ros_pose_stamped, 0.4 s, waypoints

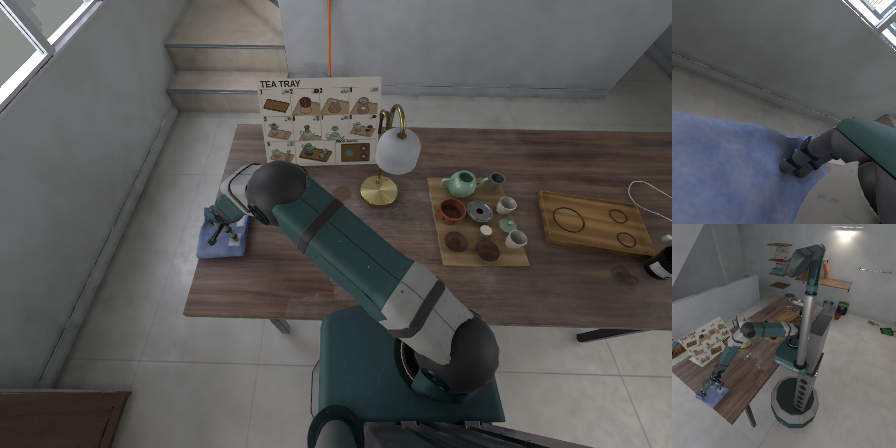R 463 540 24, -1 -2 -100, 62 79 -2, 95, tips 17 -8 122, 22 97 126, 5 107 125. Base. Head 0 60. Camera 6 174 848, 50 0 -87, 0 -100 0
pose: {position: {x: 0.4626, y: 0.5399, z: 0.0245}, orientation: {x: -0.325, y: -0.946, z: 0.009, w: 0.003}}
gripper: {position: 0.0945}
thumb: {thumb_x: 0.0174, thumb_y: -0.0076, thumb_z: 0.1222}
index: {index_x: 0.0218, index_y: 0.0973, index_z: 0.1261}
middle: {middle_x: 0.0050, middle_y: 0.1066, middle_z: 0.1251}
base: {forward: 0.0000, left: 0.0000, turn_left: 0.000}
head: {pan: 0.002, tilt: 1.047}

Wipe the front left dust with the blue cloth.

pose: {position: {x: 0.4550, y: 0.4473, z: 0.0203}, orientation: {x: -0.365, y: -0.931, z: 0.016, w: 0.006}}
gripper: {position: 0.0914}
thumb: {thumb_x: 0.0172, thumb_y: -0.0079, thumb_z: 0.1220}
index: {index_x: 0.0211, index_y: 0.0957, index_z: 0.1265}
middle: {middle_x: 0.0051, middle_y: 0.1024, middle_z: 0.1258}
